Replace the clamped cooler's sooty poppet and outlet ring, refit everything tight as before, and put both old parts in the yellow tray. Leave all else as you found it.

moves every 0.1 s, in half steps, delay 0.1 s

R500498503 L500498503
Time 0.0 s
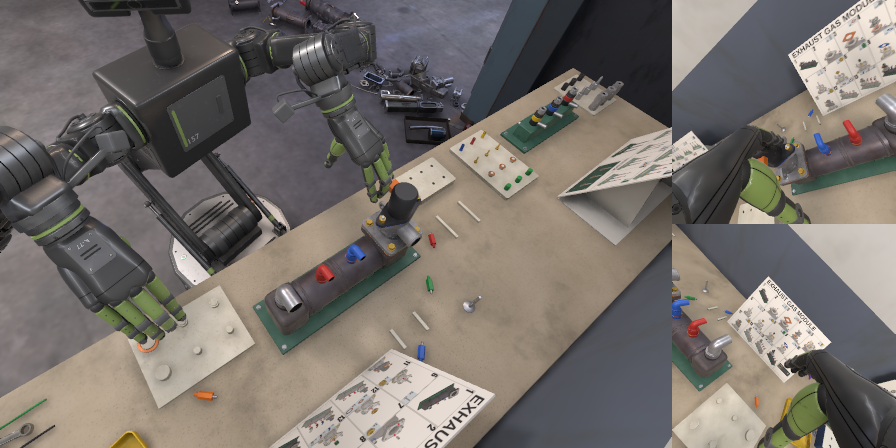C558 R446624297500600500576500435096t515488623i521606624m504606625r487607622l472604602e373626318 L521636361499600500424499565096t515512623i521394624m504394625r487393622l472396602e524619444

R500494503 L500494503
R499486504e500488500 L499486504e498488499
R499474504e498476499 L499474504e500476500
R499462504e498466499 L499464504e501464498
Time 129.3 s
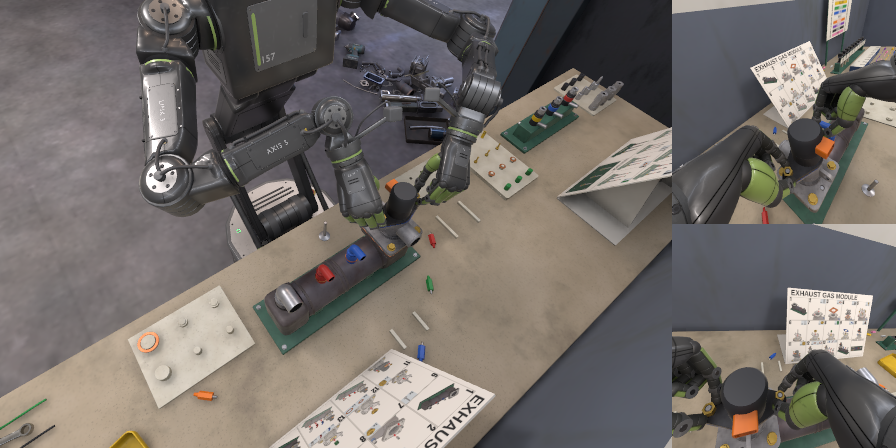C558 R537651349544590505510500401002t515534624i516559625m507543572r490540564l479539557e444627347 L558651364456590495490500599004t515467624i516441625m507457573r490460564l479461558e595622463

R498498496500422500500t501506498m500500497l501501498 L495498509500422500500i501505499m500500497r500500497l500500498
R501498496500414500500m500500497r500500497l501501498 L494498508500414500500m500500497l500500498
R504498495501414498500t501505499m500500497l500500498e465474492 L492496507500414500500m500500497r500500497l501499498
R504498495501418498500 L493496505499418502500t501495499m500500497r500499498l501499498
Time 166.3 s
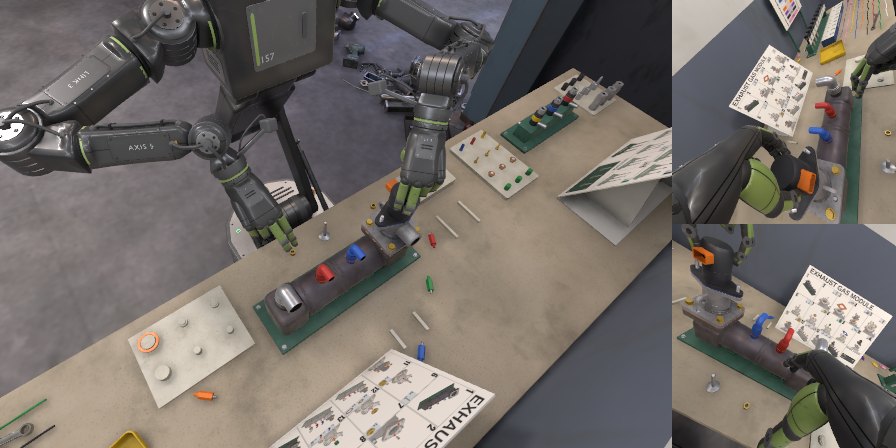C558 R483664351514598510558500419096t515488623i524606624m506606625r490540566l479539559e385615358 L547641357500600500516500599045t515484624i524425625m507425625r490459557l478458551e587617443

hold
hold
Rt500503501i500496502m501497501 L500484503e503484500
Rt500507502i500494502m500495501r500500498l500500498 L500474503e501480496
Rt500502500i500497501m500498500r500500499l501500500 L500466503
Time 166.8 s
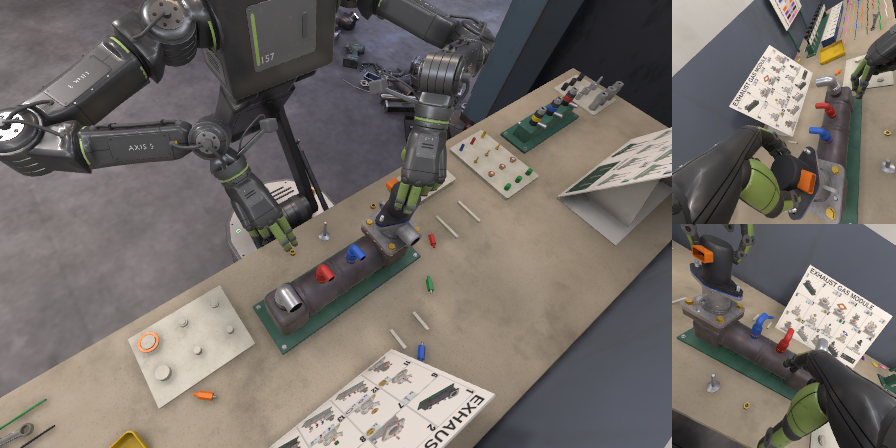C558 R483664351514598510558500419096t515491624i524602626m506603626r490540566l479539559e385616358 L547639357500600500516500599045t515484624i524425625m507425625r490457556l478458551e587615443

R502494504i500502500r500500501l500500501 L499462504
R508482506r500500501 L499460504
R516466513 L500462503
R529442518t500499500e541494474 L505456507
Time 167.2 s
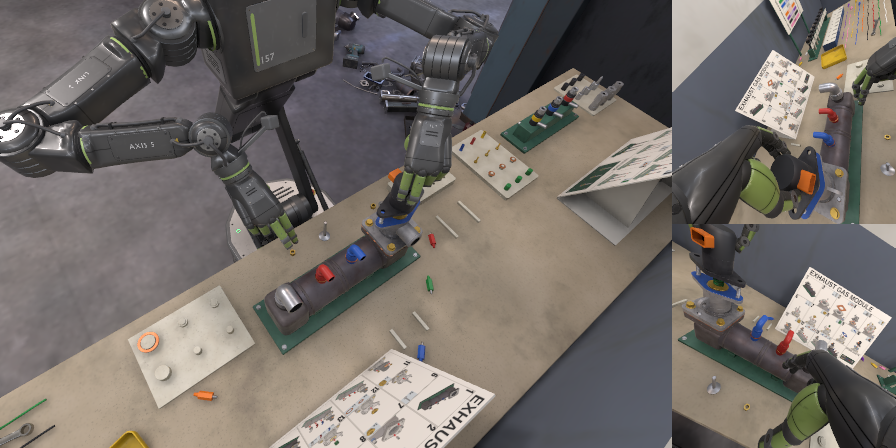C558 R484660352514598510558500419096t515491623i524603625m506603625r490540566l478539560e387615357 L547632357500600500516500599045t515484624i524425625m507425625r490457556l478458551e587611442

R542422524e559488463 L512446517
R554414526e579484456 L530452540
R560416525t500502501i500498501m500498500 L548468562
R562428519499500502500 L559480576t503473494
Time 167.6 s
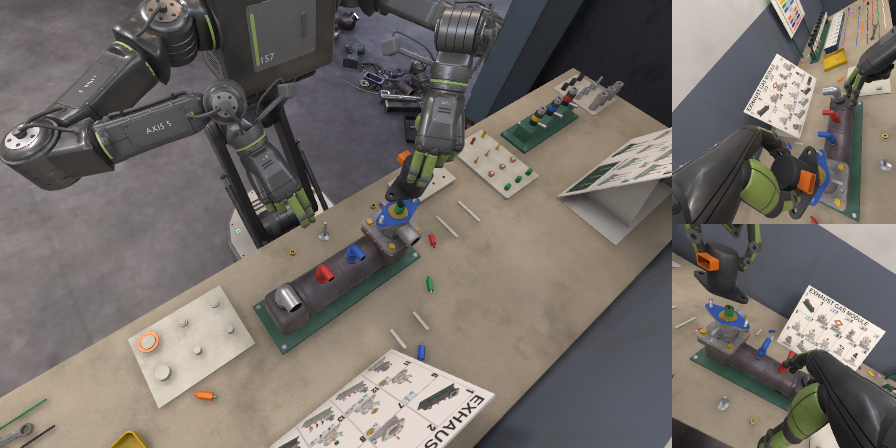C558 R495643356514598510558500419096t515490624i524604625m506603625r490540566l478539560e403612348 L553623364500600500516500599045t515484624i524425625m507425625r490457556l478458551e591608448

R562446512497500503500t500508501i500494500m500494500 L561488580
R562462506496500505500t500506500i500496500m500494500 L561490580
R560472502495500506500t500510500i500493499m500489500 L561490577
R564480498495500506500t500503500i500496500m500494501 L561492577
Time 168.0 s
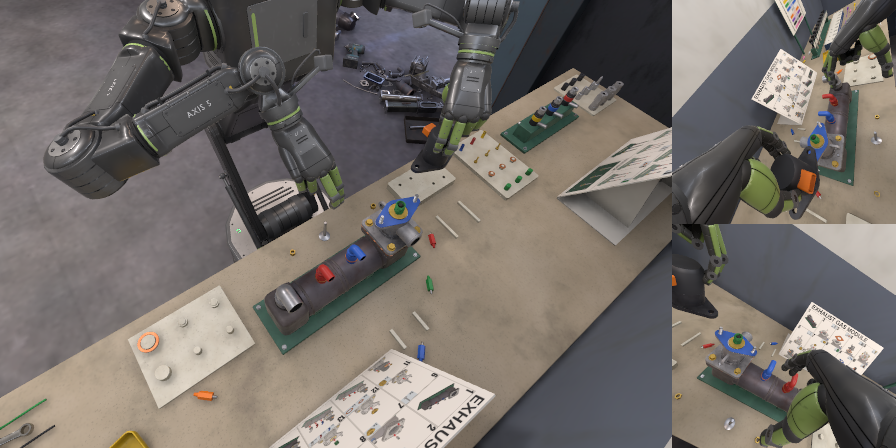C558 R508635357511599508558500419085t515497625i524598626m506597625r490540566l478539560e418609343 L565622379500600500516500599045t516485624i524425625m507425625r490457556l478458551e596609462

R566484494495500506500t500509500i500491500m500490500 L560492579
R570488493495500506500t500505500i500489500m500495500 L556492574
R573492492495500506500t500511500i500489500m500490500 L550490566e505494571
R572494491492500507500t500511500i500490500m500495500 L533492548e501492552
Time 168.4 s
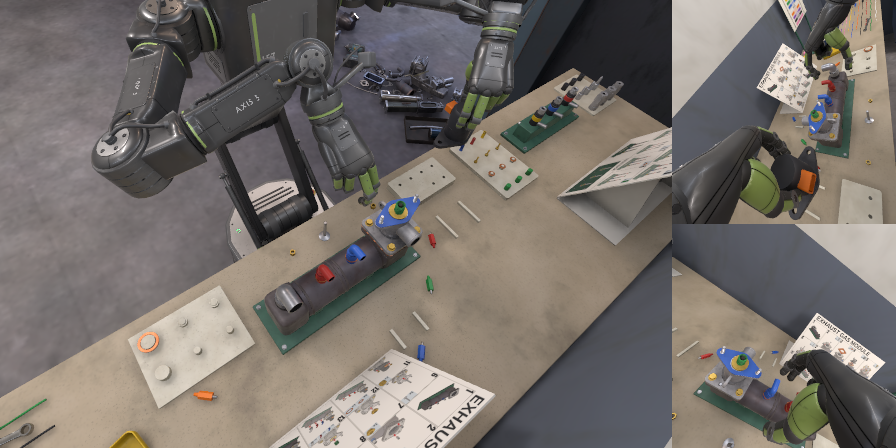C558 R523632355506600505558501419066t515505625i524586625m506587625r490540566l478539560e437606342 L579621395500600500516500599045t516485624i524425625m507425625r490457556l478458551e600610480

R570494490493500505500t500510500i500491500m500490500 L520492529
R565500493493500505500t500510500i500495500 L507494513
R558512498496500505500t500503500i500495500
R551528507t500503500i500496500m500495500
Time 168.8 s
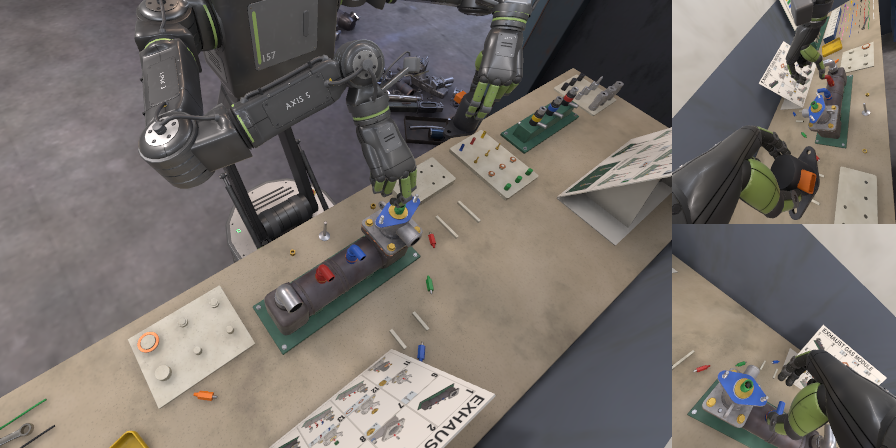C558 R540633353500600501558501419043t515519625i524576625m506576625r490540566l478539560e456603346 L583621401500600500516500599045t516485624i524425625m507425625r490457556l478458551e600609489

R540540517498500499500t500500499i500499500m500499500
R526540519t500506499i500497499m500497499r500500498l501500499e525514510
R517530514498500499500t500502500i500499500m500499500r500500499l501500500
R505514507t500505500i500497500m500497500r500500499l500500499
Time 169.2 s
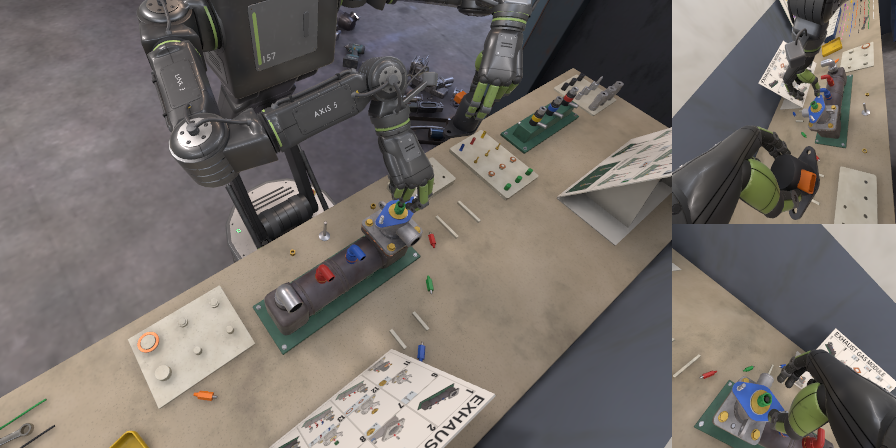C558 R548641356500600500558500419036t515522624i524572625m506573625r490540565l479539559e463606349 L583621401500600500516500599045t516485624i524425625m507425625r490457556l478458551e600610489

Rt500498500i500501500m500501500r500500501l500500501
Rt500499500i500501500m501500500
R497498500i500501500
hold
hold
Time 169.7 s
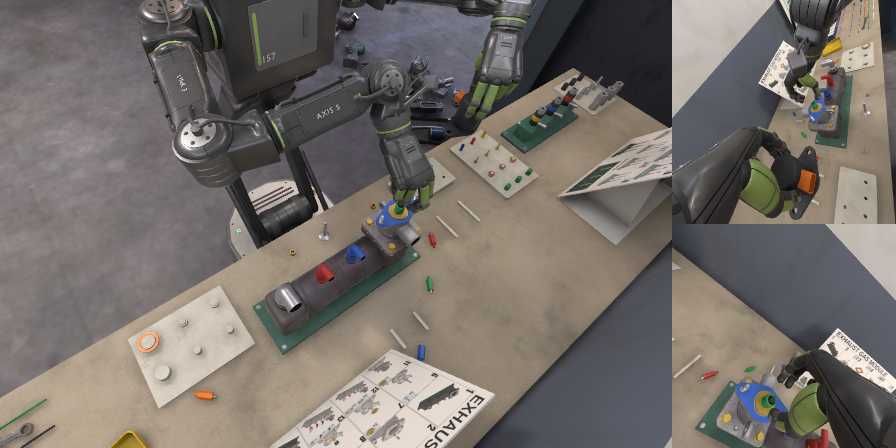C558 R548642356500600500558500419037t515521624i524573625m507573625r490540566l479539560e463607349 L583621401500600500516500599045t516485624i524425625m507425625r490457556l478458551e600609488

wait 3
R493496499 L494496498
hold
R494498501
hold
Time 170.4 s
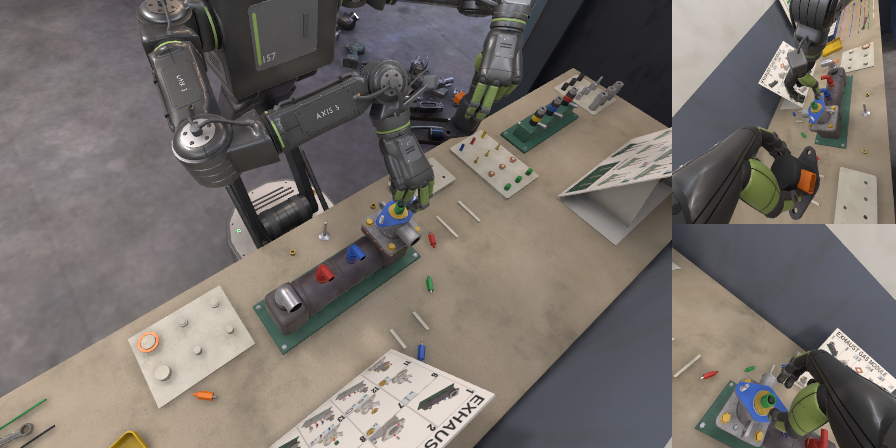C558 R548641356500600500558500419037t515521624i524573625m507573625r490540566l479539560e463607348 L583621401500600500516500599045t516485624i524425625m507425625r490457556l478458551e600610488

L496494502
hold
R497508500t500505500i500498500m499498500r500500499l500500499
R497520500t500501500i500499500m499499500r500501500
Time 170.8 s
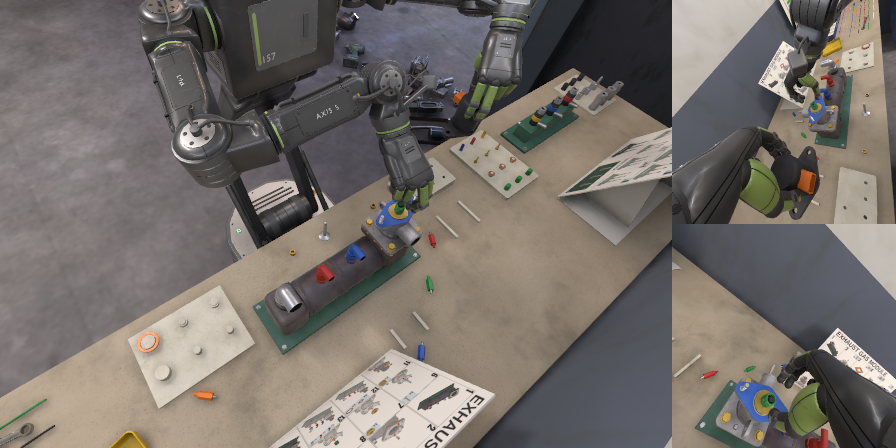C558 R548642356500600500558500419035t515522624i524572625m507572625r490540566l479539560e463607348 L583621401500600500516500599045t516485624i524425625m507425625r490457556l478458551e600610488

R497528500t500504500i500498500m500498500r500500499
R497528500t500498500i500500501m501500500r500500501
R497524500i500500501m501500500l501500500
R497520500i500501500m500501500
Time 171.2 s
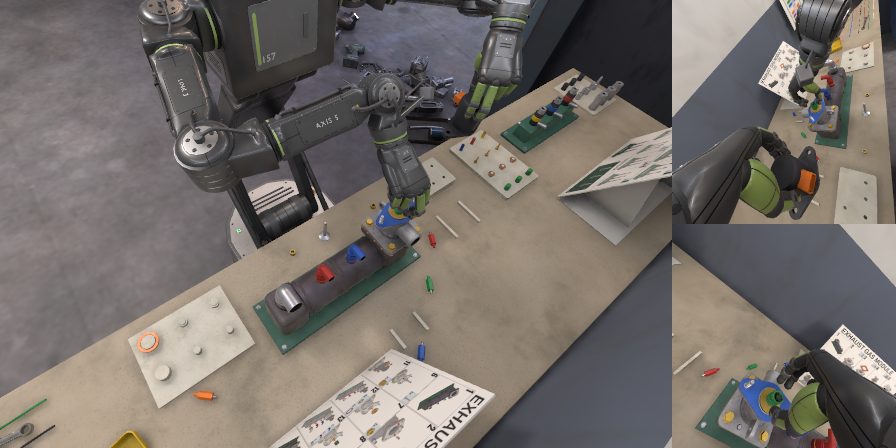C558 R548649356500600500558500419033t515523624i524571626m507571625r490540566l479539559e462611349 L583621401500600500516500599045t516485624i524425625m507425625r490457556l478458551e600610488

R497512500i500500499
hold
hold
Rt500504500i500496500m500495500
Rt500511500i500489500m500488500
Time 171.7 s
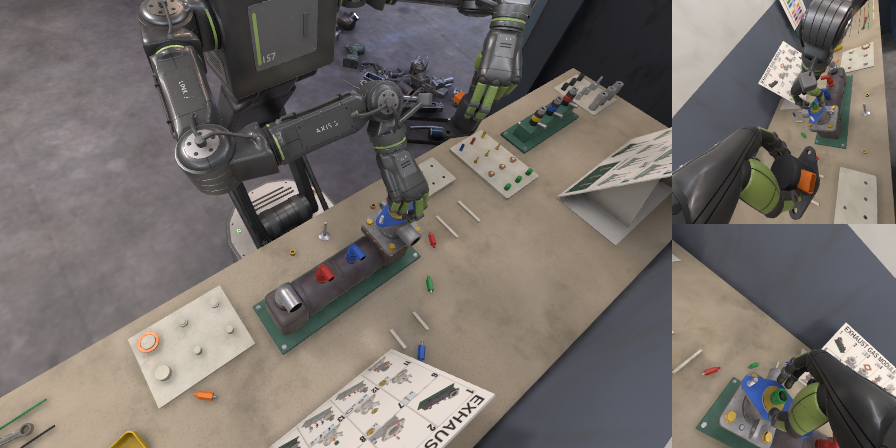C558 R548651356500600500558500419035t515522624i524571625m507572625r490540566l479539559e462612349 L583621401500600500516500599045t516485624i524425625m507425625r490457556l478458551e600610488

Rt500511500i500489500m500488500
Rt500501500i500499500m500499500
Rt500505499i500499500m500498499r500500498l500500499
Rt500506498i500499499r500500497l500500497
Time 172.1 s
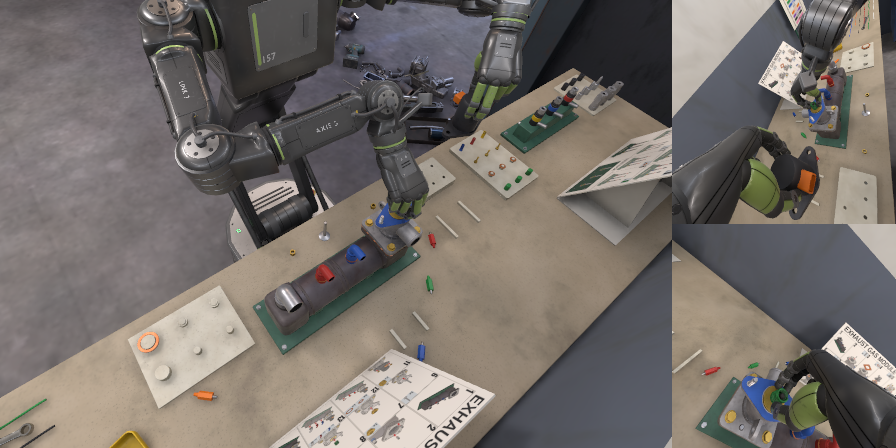C558 R548651356500600500558500419017t515530625i524562625m507562626r490540566l479539559e462612349 L583621401500600500516500599045t516485624i524425625m507425625r490457556l478458551e600610488

Rt500507498i500497499m499496499
Rr500500497l500500497
Ri499498500m500496499r500500497
Rr500500497l500501498
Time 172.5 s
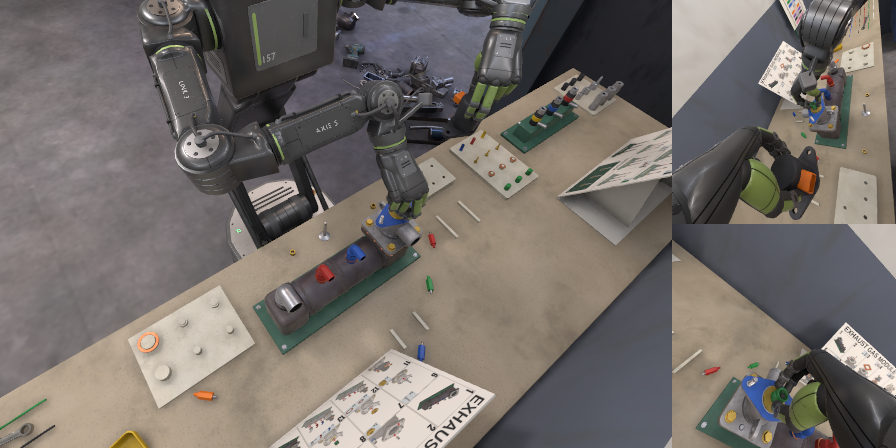C558 R548651356500600500558500419015t515532624i524562625m506562625r490540562l479540556e462612349 L583621401500600500516500599045t516485624i524425625m507425625r490457556l478458551e600610488

Rr500500497l501501498
R496496502m500496498l500501498
R496488502
R497476500t500505499r500501498l500501499
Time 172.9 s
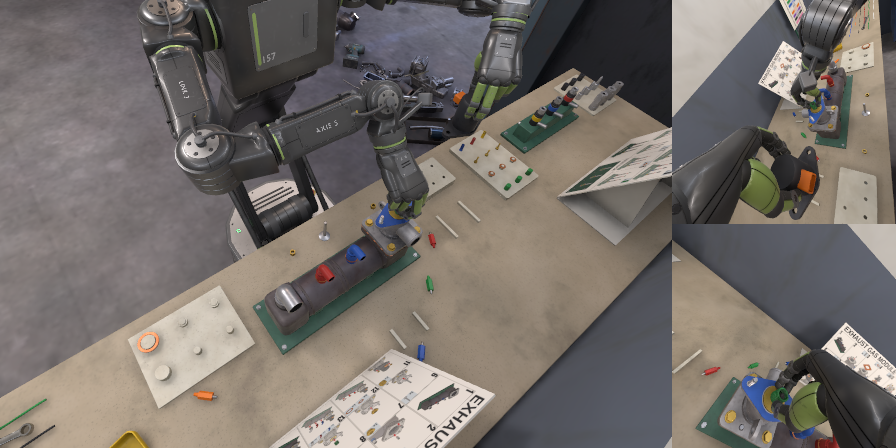C558 R548650356500600500558500419015t515532624i523562625m507562625r490540559l479541553e462611349 L583621401500600500516500599045t516485624i524425625m507425625r490457556l478458551e600610488

R497468500
R497464500
R496458502r499502499
R493456502
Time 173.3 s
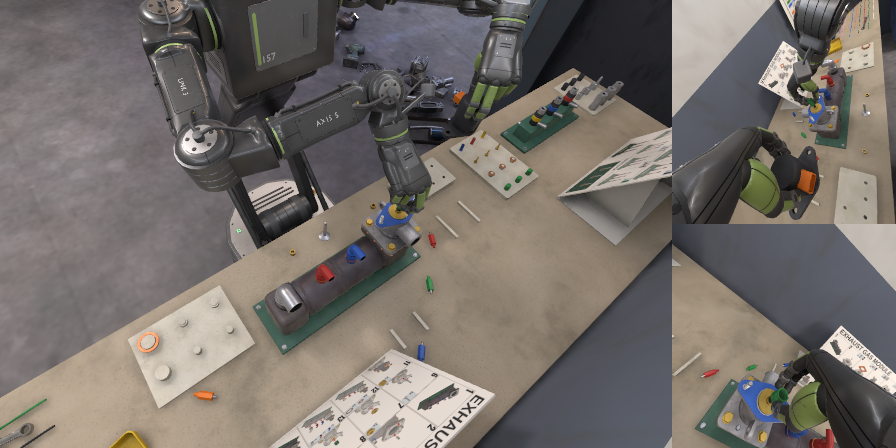C558 R548644356500600500558500419015t515532624i523562625m507562625r490541558l478542553e463608349 L583621401500600500516500599045t516485624i524425625m507425625r490457556l478458551e600610488

R472464503e483476492
R444474506e463486485
R420490507e442500479
R403506509 Le500498500
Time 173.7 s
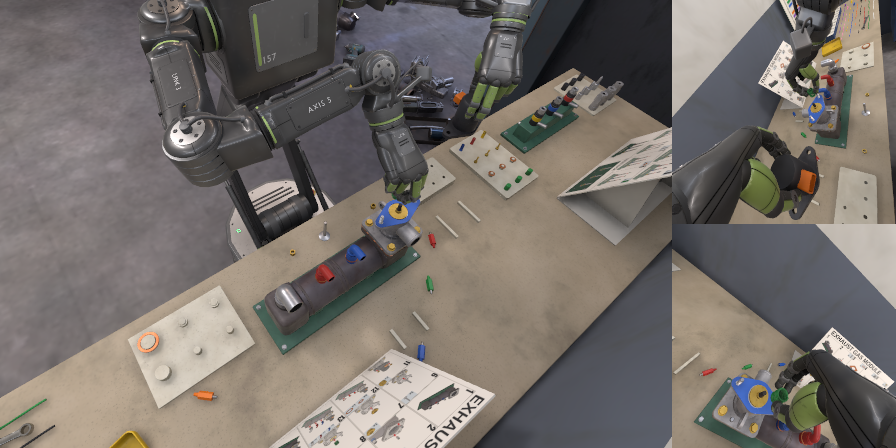C558 R540637357500600500558500419015t515532624i523562625m507562625r490542557l478542552e455605346 L583621401500600500516500599045t516485624i524425625m507425625r490457556l478458551e600610488

R397516509
R399518511
R402532510
R407540510
